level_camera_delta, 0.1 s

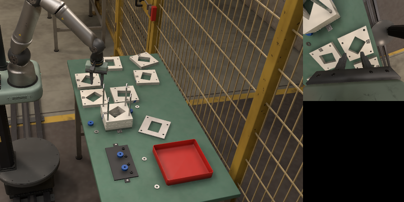R -180 1161 1631, 0 100 3, -100 0 5, 42. Base. Camera 1281, 6 61 79, 100 -10 0

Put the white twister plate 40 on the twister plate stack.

R492518502499472500500 B500500500
